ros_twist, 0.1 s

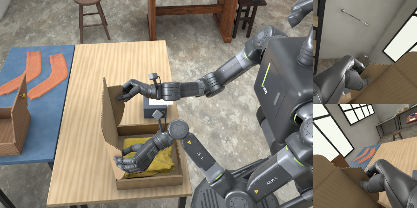R 607 -156 244, 87 26 -42, 29 -96 1, 1, tips 15 40 125, 21 55 126, 4 57 126, -13 58 122, -28 49 109. L 601 134 245, 88 -23 -42, -25 -97 -1, 1, tips 15 -38 124, 22 -53 126, 4 -55 126, -13 -57 123, -28 -48 109. Base. Camera 509 689 1088, -4 -69 -73, -100 7 0

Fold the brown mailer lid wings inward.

right_twist: {linear: {x: 0.000, y: 0.000, z: 0.000}, angular: {x: 0.00, y: 0.00, z: 0.00}}
right_gripper: {position: 0.003}
right_thumb: {thumb_x: -0.002, thumb_y: -0.019, thumb_z: 0.001}
right_index: {index_x: -0.002, index_y: 0.013, index_z: 0.002}
right_middle: {middle_x: -0.003, middle_y: 0.021, middle_z: 0.004}
right_ring: {ring_x: -0.002, ring_y: 0.012, ring_z: -0.002}
right_little: {little_x: 0.002, little_y: 0.011, little_z: 0.000}
left_twist: {linear: {x: 0.000, y: 0.000, z: 0.000}, angular: {x: 0.00, y: 0.00, z: 0.00}}
left_gripper: {position: 0.004}
left_thumb: {thumb_x: -0.002, thumb_y: 0.018, thumb_z: 0.002}
left_index: {index_x: -0.003, index_y: -0.021, index_z: -0.001}
left_middle: {middle_x: 0.002, middle_y: -0.014, middle_z: -0.002}
left_ring: {ring_x: 0.001, ring_y: -0.016, ring_z: -0.001}
left_little: {little_x: -0.001, little_y: -0.015, little_z: -0.001}
cmd_vel: {linear: {x: 0.000, y: 0.000}, angular: {z: 0.00}}
